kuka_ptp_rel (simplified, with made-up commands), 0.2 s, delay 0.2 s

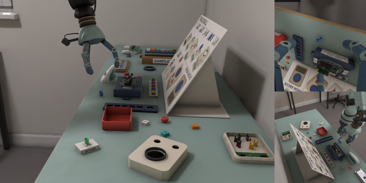R joints -45 20 100 -34 64 8, 382 251 95, 18 -35 -92, 59 79 -18, 111, tips 0 -66 147, 54 31 147, -55 32 147. Torso joints 152. Base. Camera 271 -725 375, 24 91 -35, 97 -24 2

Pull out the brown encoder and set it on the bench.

PTP_REL {A1 -1.33, A2 -0.38, A3 4.11, A4 -10.69, A5 -2.83, A6 26.55}
GRIP(83.2)
SET_thumb({thumb_x 0.0, thumb_y 5.0, thumb_z 0.0})
SET_index({index_x -5.4, index_y -3.2, index_z -0.1})
SET_middle({middle_x 6.0, middle_y -3.2, middle_z -0.1})
